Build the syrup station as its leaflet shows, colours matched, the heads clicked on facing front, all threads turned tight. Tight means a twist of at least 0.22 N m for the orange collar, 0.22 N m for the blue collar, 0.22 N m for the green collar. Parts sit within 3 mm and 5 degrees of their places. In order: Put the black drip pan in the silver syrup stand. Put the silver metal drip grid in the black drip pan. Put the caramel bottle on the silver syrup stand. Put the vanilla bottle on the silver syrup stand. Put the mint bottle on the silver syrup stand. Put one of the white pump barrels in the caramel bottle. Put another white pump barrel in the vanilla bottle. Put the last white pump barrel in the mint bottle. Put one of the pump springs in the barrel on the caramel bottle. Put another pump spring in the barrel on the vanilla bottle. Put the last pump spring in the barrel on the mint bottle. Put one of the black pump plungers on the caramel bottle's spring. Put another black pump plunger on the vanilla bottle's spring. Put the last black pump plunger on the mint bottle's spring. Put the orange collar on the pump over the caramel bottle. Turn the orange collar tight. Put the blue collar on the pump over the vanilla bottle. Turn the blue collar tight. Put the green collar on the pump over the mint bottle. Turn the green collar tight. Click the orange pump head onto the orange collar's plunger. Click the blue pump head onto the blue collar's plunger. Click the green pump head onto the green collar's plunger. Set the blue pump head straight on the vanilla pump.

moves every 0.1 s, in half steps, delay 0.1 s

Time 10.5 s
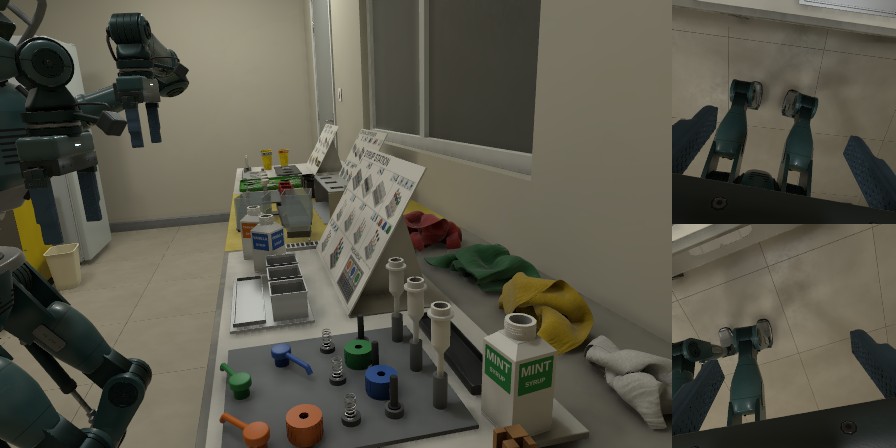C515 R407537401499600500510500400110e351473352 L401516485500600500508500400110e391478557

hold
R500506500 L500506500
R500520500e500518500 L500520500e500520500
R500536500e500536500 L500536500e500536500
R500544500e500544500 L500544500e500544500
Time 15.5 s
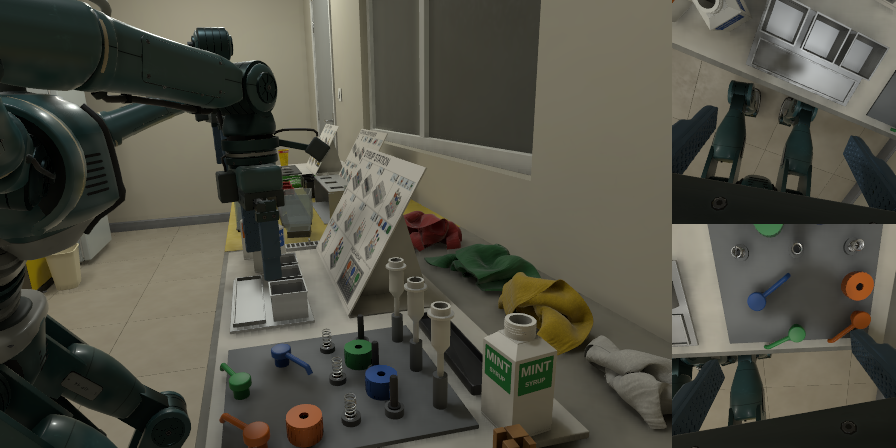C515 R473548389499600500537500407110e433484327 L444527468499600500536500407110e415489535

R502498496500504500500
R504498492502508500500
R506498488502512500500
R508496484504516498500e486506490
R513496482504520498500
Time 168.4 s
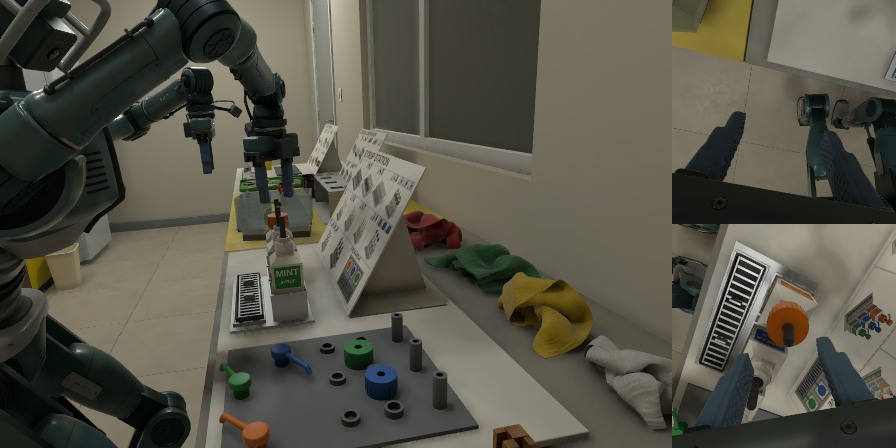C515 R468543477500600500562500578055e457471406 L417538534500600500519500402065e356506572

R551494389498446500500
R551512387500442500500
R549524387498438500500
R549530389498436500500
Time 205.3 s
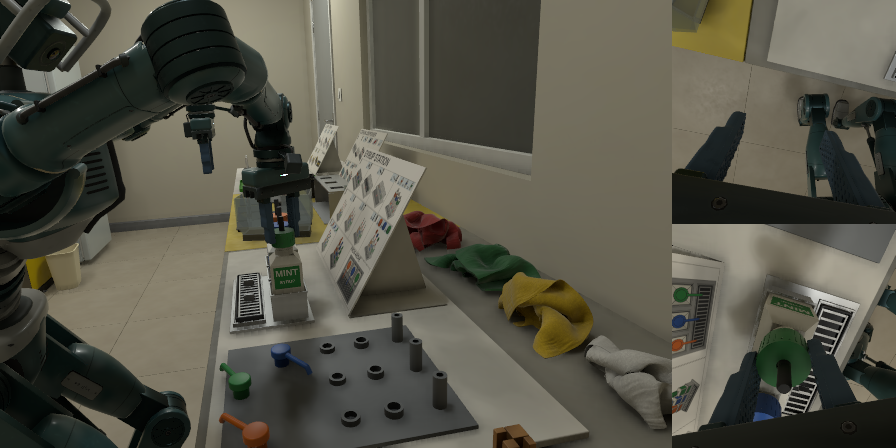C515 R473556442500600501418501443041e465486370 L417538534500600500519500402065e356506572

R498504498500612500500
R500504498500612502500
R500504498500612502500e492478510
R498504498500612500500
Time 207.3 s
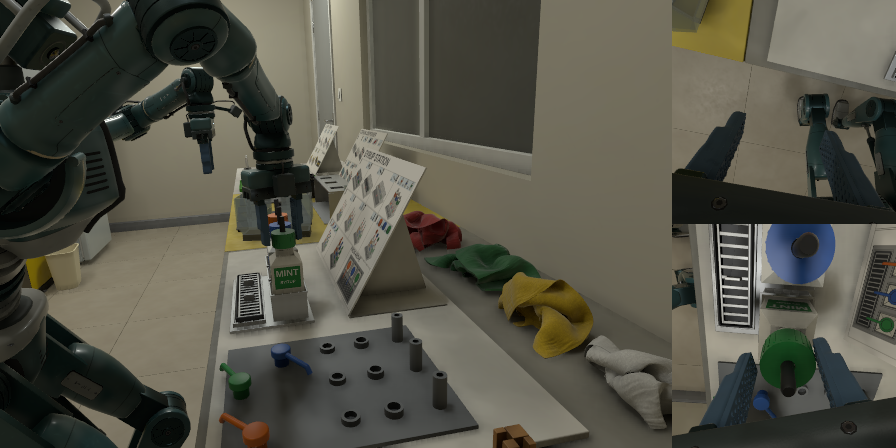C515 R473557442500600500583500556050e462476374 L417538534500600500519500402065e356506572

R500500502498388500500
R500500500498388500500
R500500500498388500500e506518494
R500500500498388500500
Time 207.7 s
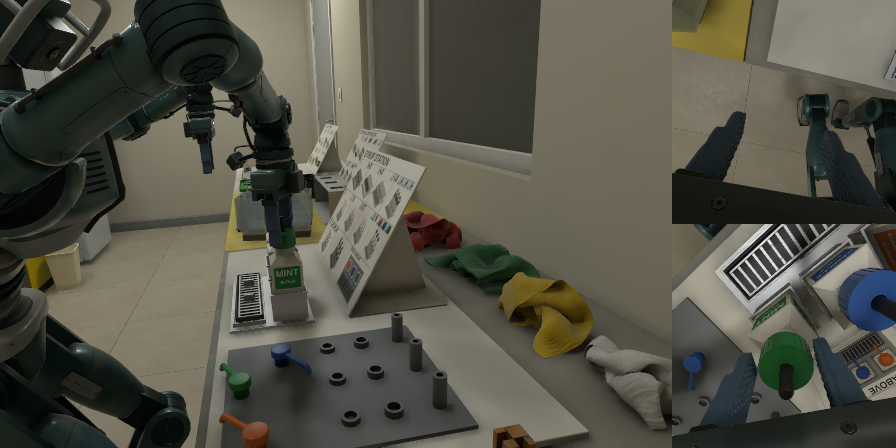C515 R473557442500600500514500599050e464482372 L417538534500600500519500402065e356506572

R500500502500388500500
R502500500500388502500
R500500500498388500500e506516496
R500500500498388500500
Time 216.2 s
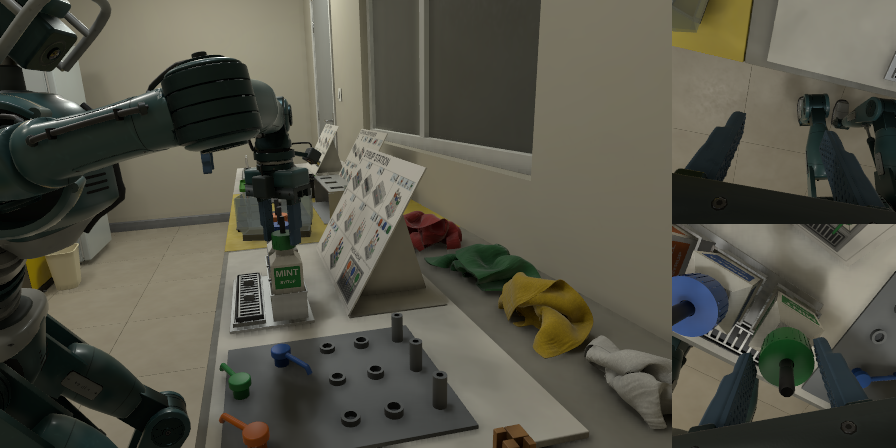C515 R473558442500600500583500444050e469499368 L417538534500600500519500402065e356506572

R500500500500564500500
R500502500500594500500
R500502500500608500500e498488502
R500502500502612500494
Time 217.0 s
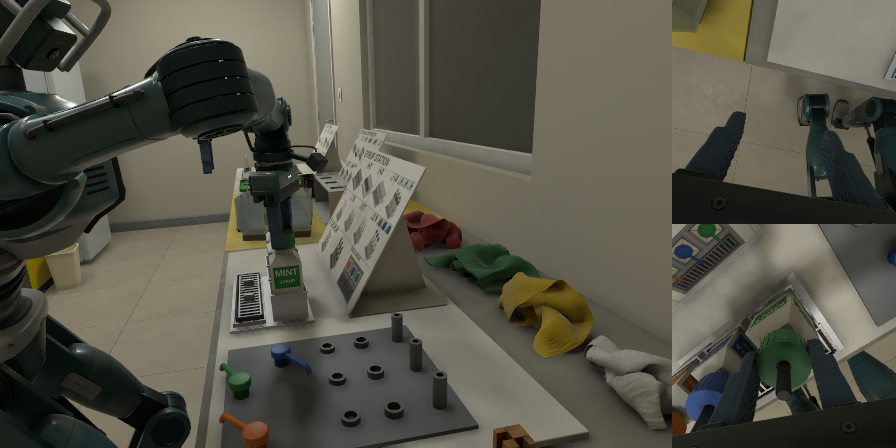C515 R473558442501600500468500405040e468495369 L417538534500600500519500402065e356506572

R500502498502612502500
R498500500502614502500
R498500500500612500500e496484506
R498500500500612500500
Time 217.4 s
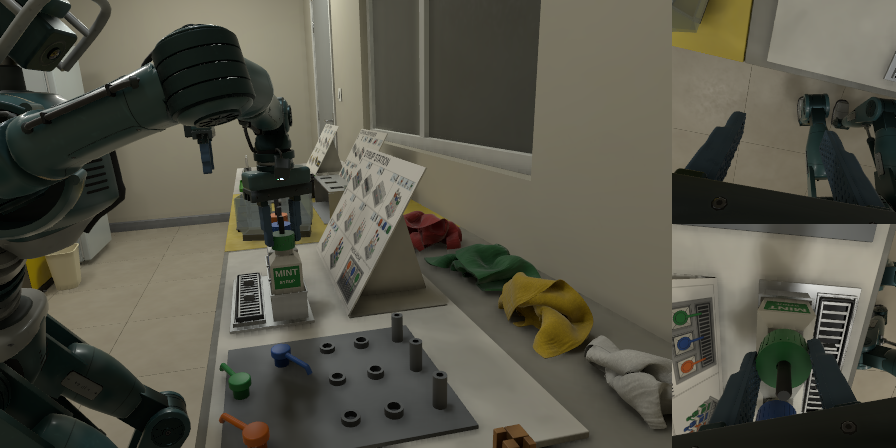C515 R473558442501600500407501462040e467492369 L417538534500600500519500402065e356506572

R500500500502612502500
R500502500502612502500e496482504
R498502500502612500500
R498502500502612500500
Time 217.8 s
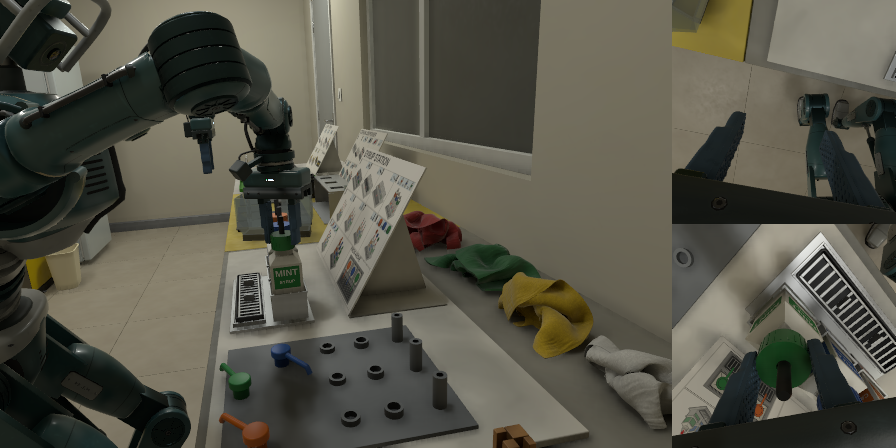C515 R473558442500600500410500544040e466488370 L417538534500600500519500402065e356506572

R500502500502612500500e494484504
R500502500502612500500
R500502500502612500500
R500502498502614500500e492480506
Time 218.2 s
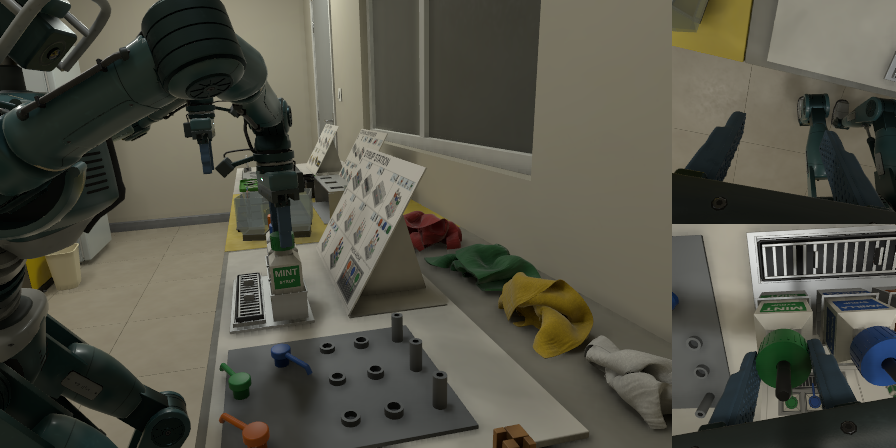C515 R473558442501600500474500597040e465484371 L417538534500600500519500402065e356506572

R500502498502612500500
R500502500500612500500
R500502500500612500500e490474512
R500502498500608500500
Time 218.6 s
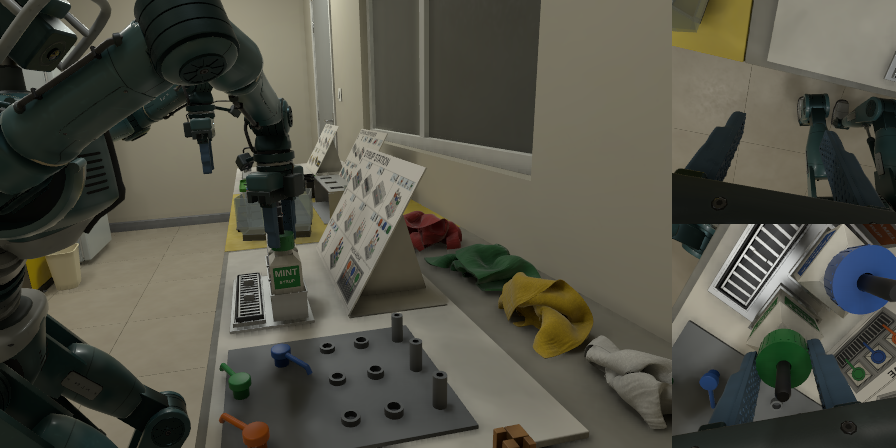C515 R473558442500600500556500583040e464480373 L417538534500600500519500402065e356506572

R500502498500580498500
R500502498500548498510
R500502498498512500509
R500500500498478500500
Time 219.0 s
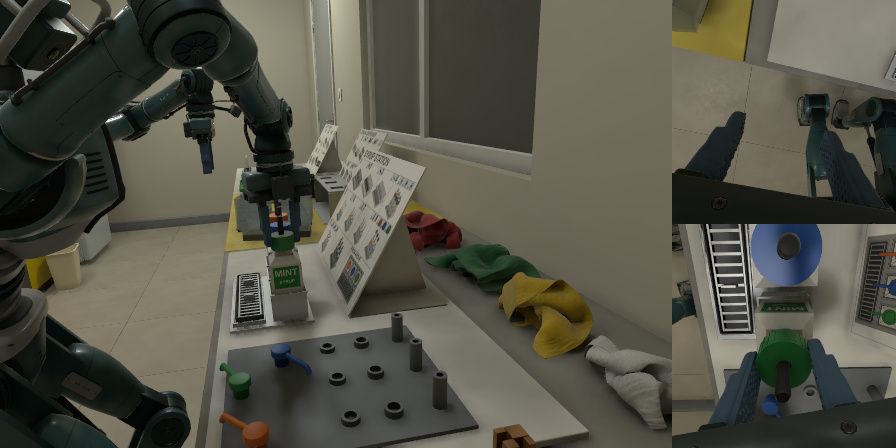C515 R473558442500600500593500536043e462476374 L417538534500600500519500402065e356506572

R500500502500436500500
R500500500500402500500
R502500500498388500500
R502500502498384500500
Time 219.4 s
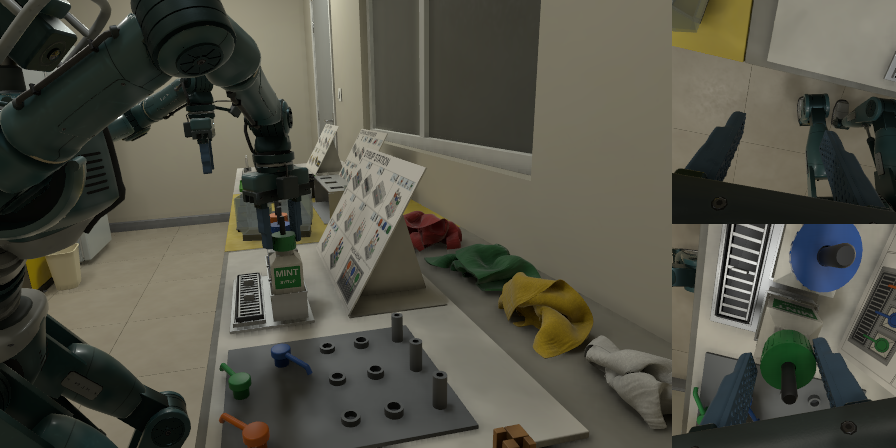C515 R473558442500600500570500572049e463479373 L417538534500600500519500402065e356506572

R500500502498384500500e506516494
R500500500500384500500
R498498500500384500500
R500500500498384500500
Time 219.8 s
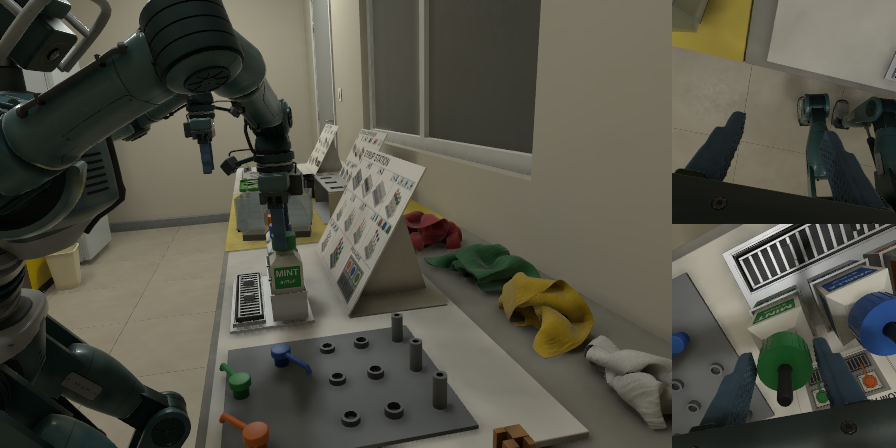C515 R473558442500600500489500599049e465484371 L417538534500600500519500402065e356506572

R500500500498384500500e506516496
R500500500500384500500
R500500500498384500500
R500502500498384500500e504514498
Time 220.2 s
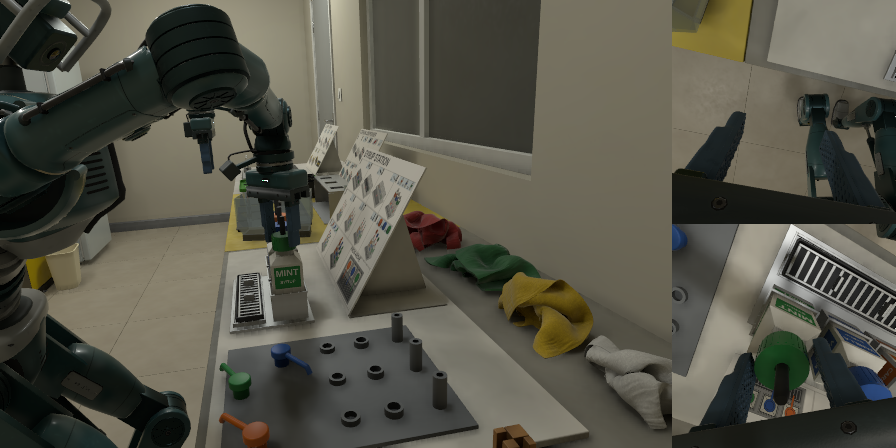C515 R473558442501600500416500555049e466488370 L417538534500600500519500402065e356506572

R502500502498384500500
R500500500498384500500
R500500500500384502500
R500500500500388502500e502510496
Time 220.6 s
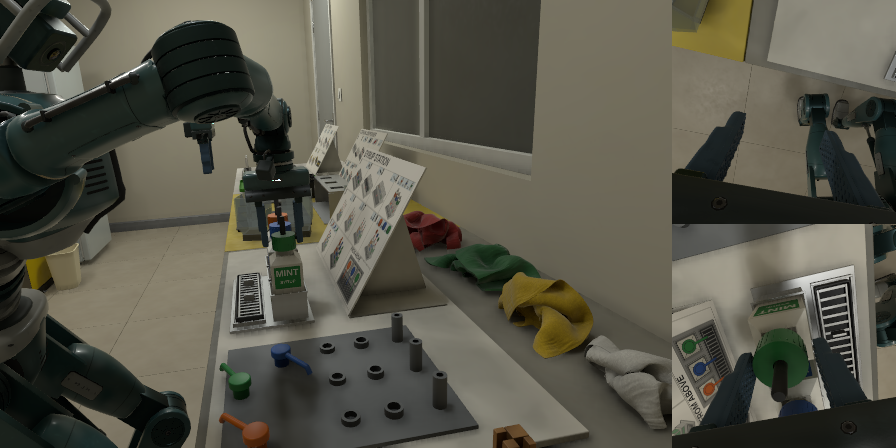C515 R473558442501600500405501470049e467492370 L417538534500600500519500402065e356506572

R500500500498416500500
R500500500498450498500
R500500500500476500500
hold
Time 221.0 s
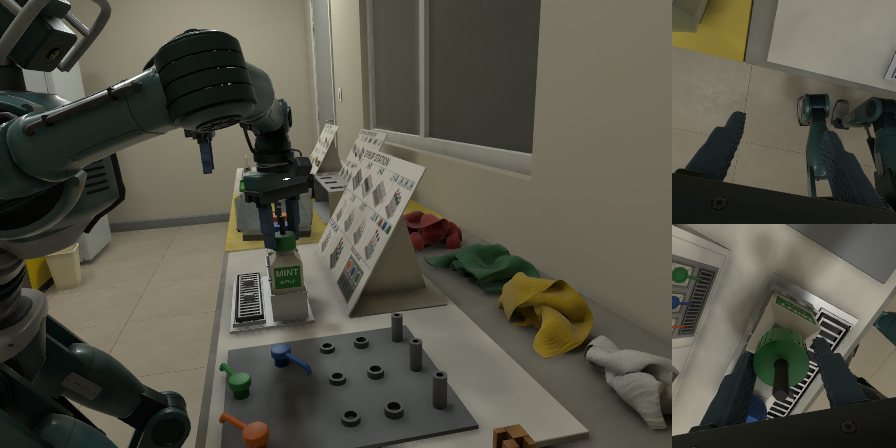C515 R473558442501600500441500420049e468493369 L417538534500600500519500402065e356506572

hold
hold
R498500500500512500486
R498500500500530500500
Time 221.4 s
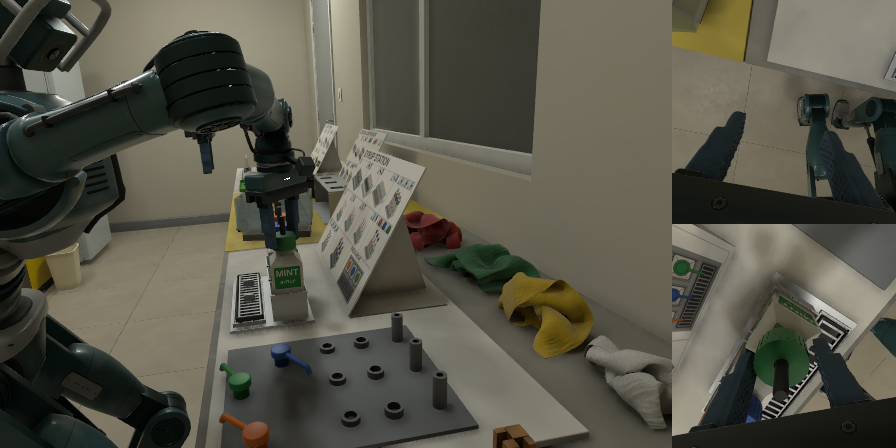C515 R473558442500600500442500418049e468494369 L417538534500600500519500402065e356506572

R500500500500566500500
R500502500502600500500e496484504
R500502500502616500500
R500502500500618500494
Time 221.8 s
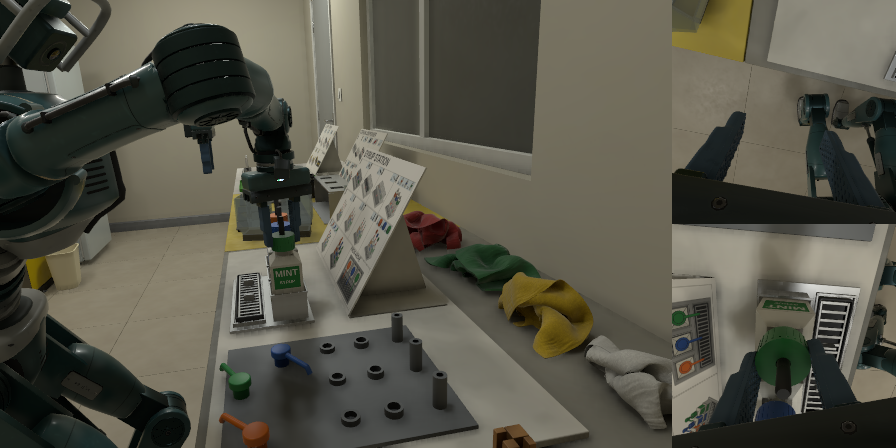C515 R473558442500600500407500463041e467492369 L417538534500600500519500402065e356506572

R500502500500618500500
R500502498502618500500e494482504
R498502498502618500500
R498502498500618500500
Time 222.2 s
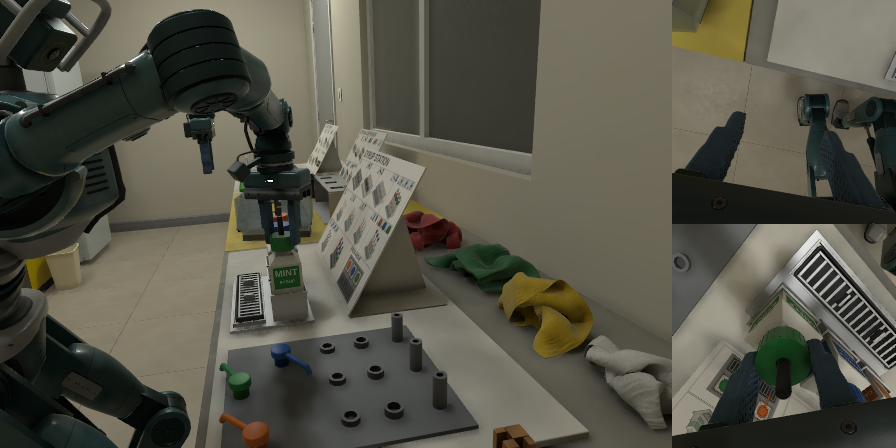C515 R473558442501600500413500549041e467489370 L417538534500600500519500402065e356506572

R498502500500618502500e496482508
R498502500500620502500
R498502500502620500500
R498502498502616500500e492480506
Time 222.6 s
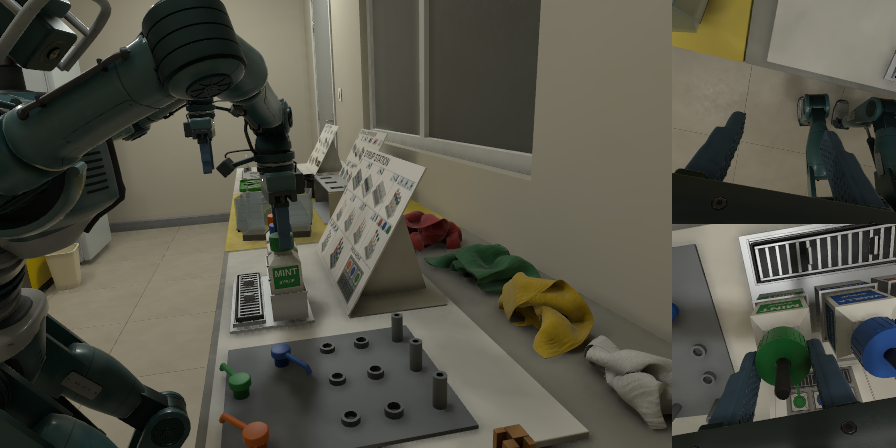C515 R473558442501600500485500599041e465485371 L417538534500600500519500402065e356506572

R498502500500600502500
R498502500500584502500
R498502500500566502500
R498502500500550500500
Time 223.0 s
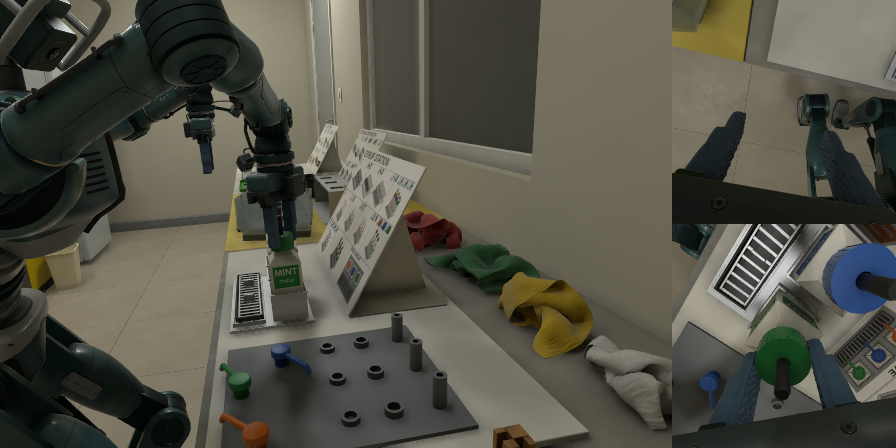C515 R473558442501600500553499585041e464481372 L417538534500600500519500402065e356506572

R498502500500536500500
R498502500500526502500e496490506
R500502500500516502500
hold
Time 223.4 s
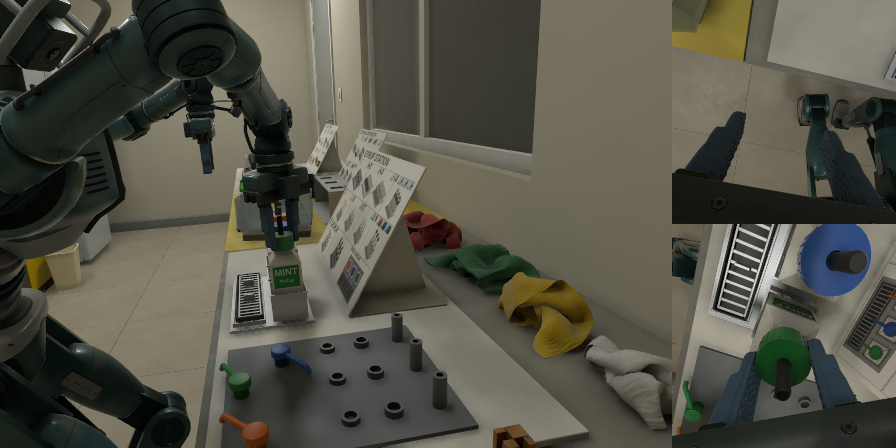C515 R473558443500600501572499570041e463479373 L417538534500600500519500402065e356506572

hold
R498502498498502500511
hold
hold
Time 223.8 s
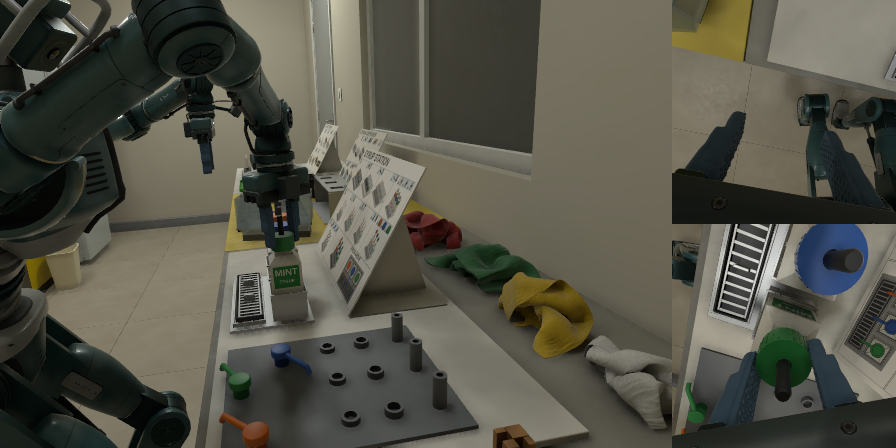C515 R473559442500600500573500569046e463479373 L417538534500600500519500402065e356506572

hold
R502494500
R502466500
R502436500500500500492
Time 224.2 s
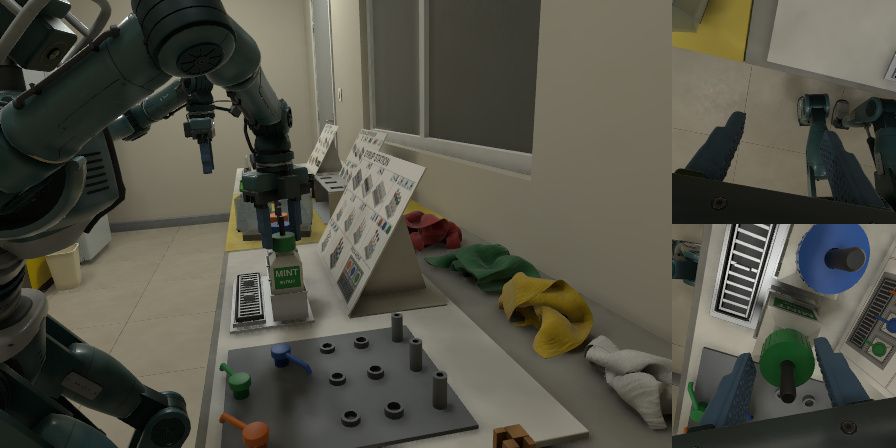C515 R473558442500600499573500568052e463478373 L417538534500600500519500402065e356506572

R500420490
R501424472
R502470432500498500500
R501524396500496500500
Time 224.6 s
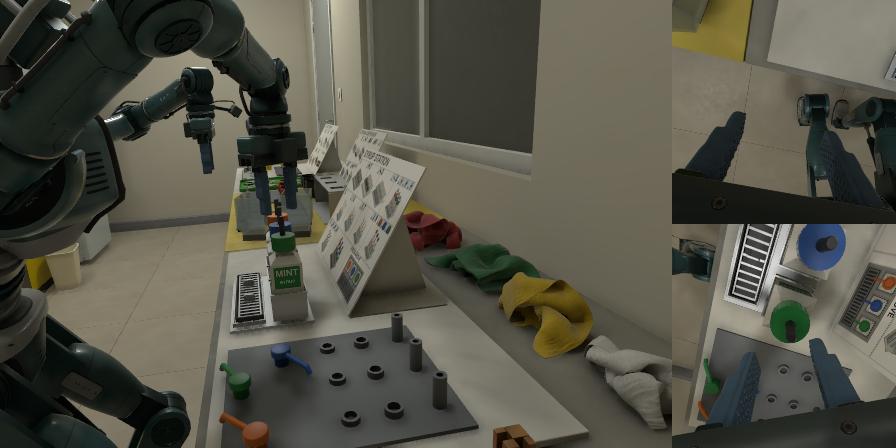C515 R473542438500600500573500569044e459474368 L417538534500600500519500402065e356506572

R499552380500496500500
R499556382500494500500e469576387
R499556384498494500500e463598389
R501556382498494500500e449598400
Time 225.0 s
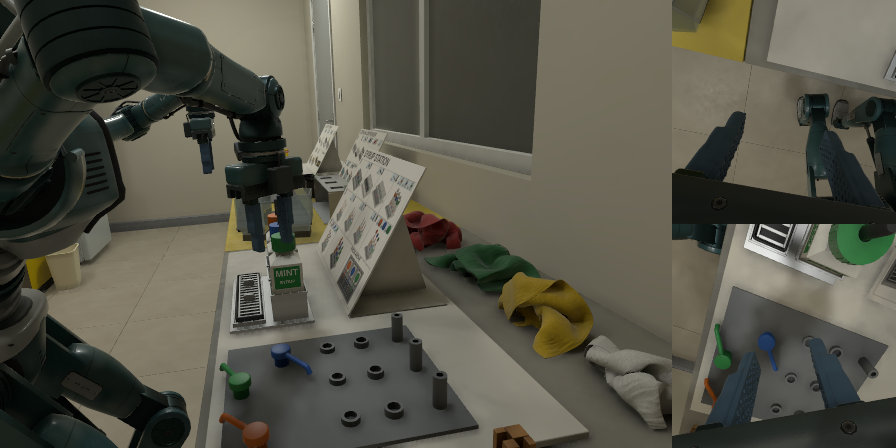C515 R473553412500600501570499572044e453485344 L417538534500600500519500402065e356506572

R501556382498494500500e433594408
R499556382498494500500
R499558382498494500500
R499558384498494500500
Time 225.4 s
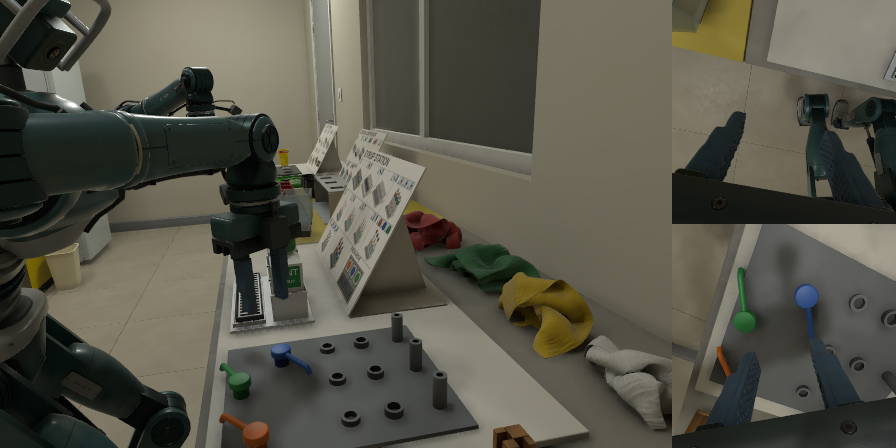C515 R473565386500600501566499575044e438506323 L417538534500600500519500402065e356506572

R501558384498494500500
R501554388498496500500
R501544410498498500500
R502532436498498500500
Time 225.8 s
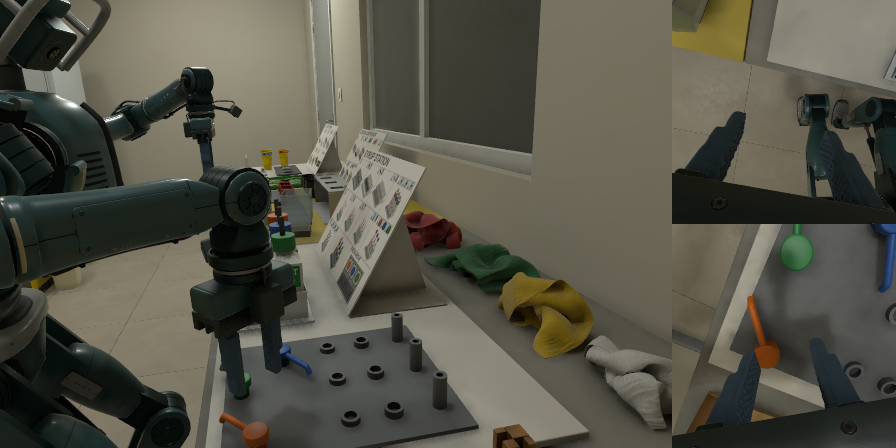C515 R472578362500600501564499577044e418520314 L417538534500600500519500402065e356506572

R503516466
R500504490
R500500500
hold
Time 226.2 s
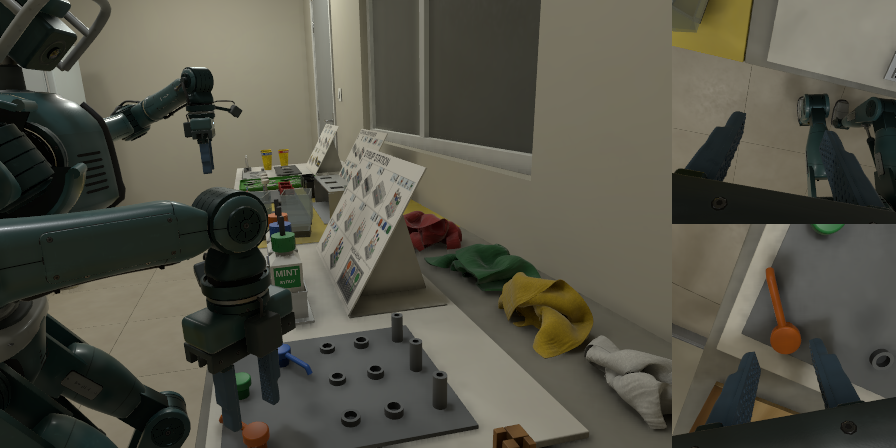C515 R472581356500600500563500578044e412523312 L417538534500600500519500402065e356506572

R500502502
R500514502
R500526502
R502538502
R500540502500500500473
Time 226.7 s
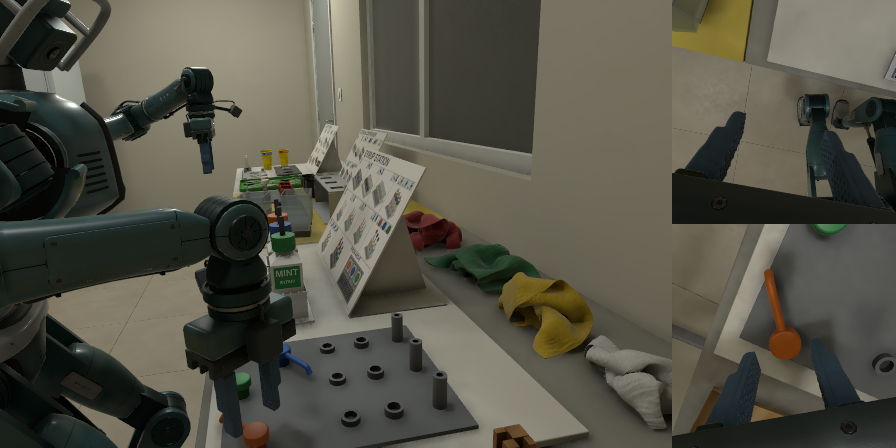C515 R472584356500600500563500578044e413522312 L417538534500600500519500402065e356506572

R500526500
R500508500
hold
hold
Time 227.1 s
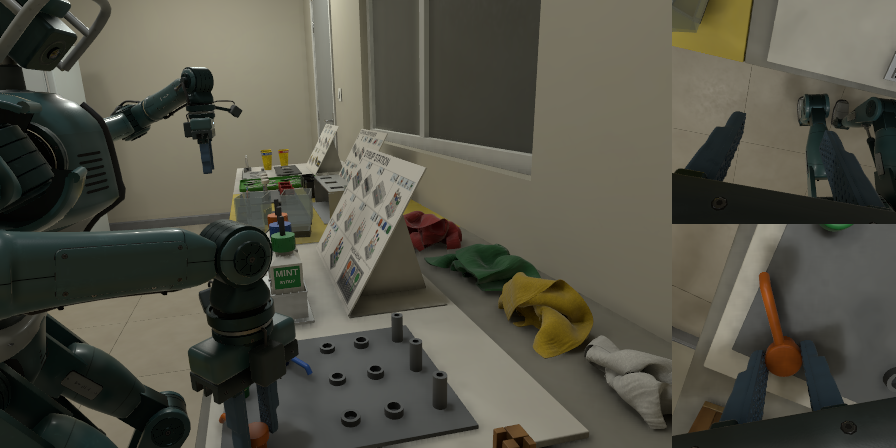C515 R473590357500600500563500577028e414522313 L417538534500600500519500402065e356506572

R500500500
R500498500
R500488500
R500474504
R499446520500494500500
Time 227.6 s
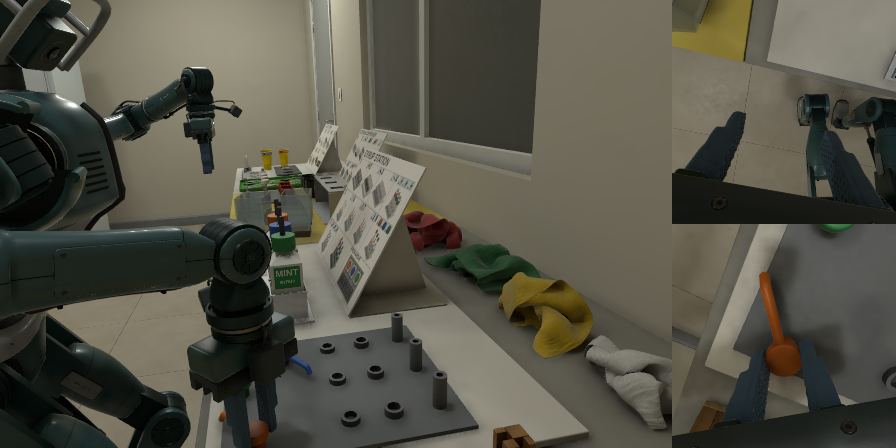C515 R473589357500600500563500577027e413522313 L417538534500600500519500402065e356506572

R499422542500490500500
R496416570500486500500
R495422592500482500500
R495430604500478502500
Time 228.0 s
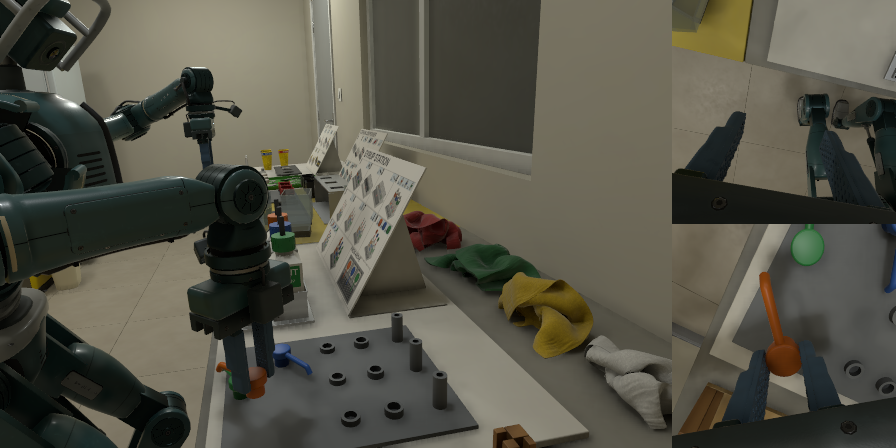C515 R472574366501600500558500582027e418519314 L417538534500600500519500402065e356506572

R493436610500478502500
R493442614502476500500
R493446614502476500500
R493450616502474502500e584434578
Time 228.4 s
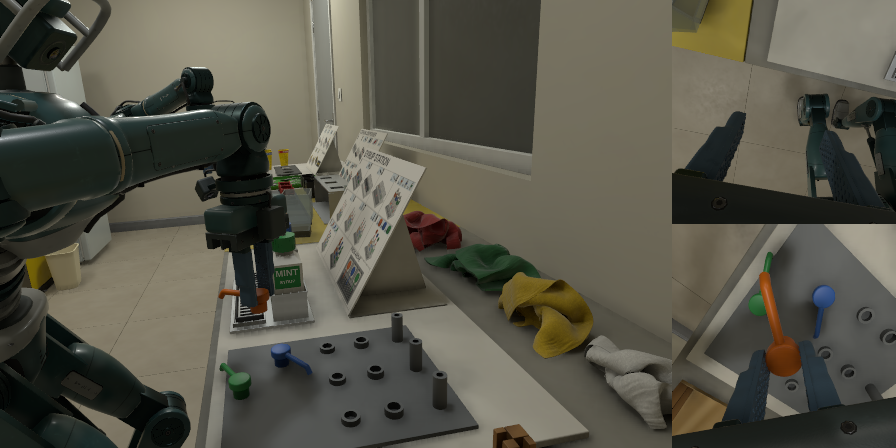C515 R471559389500600499543501590027e438508323 L417538534500600500519500402065e356506572

R493452618502474502500
R493454618502474500500
R493458620502474500500
R493460620502474500500e549450609
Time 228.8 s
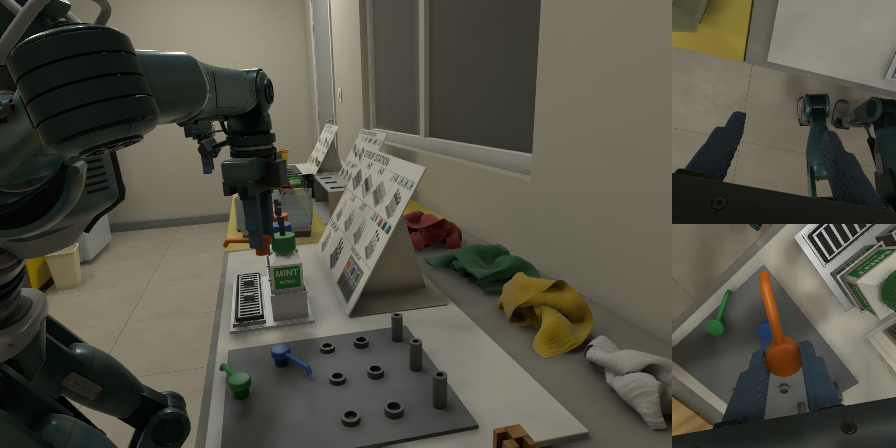C515 R469548414500600499524501597027e455494342 L417538534500600500519500402065e356506572

R493462620502474500500
R493462620500474500500
R492466622500476500500
R492470622502478500500
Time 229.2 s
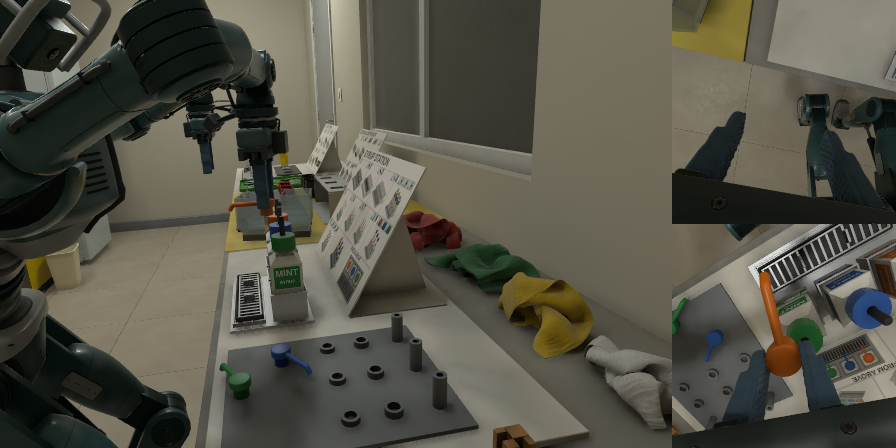C515 R468539441500600499505501600027e464485367 L417538534500600500519500402065e356506572

R492474622502478500500
R493480620502480498500
R493488616502482498500
R495502590500488500500
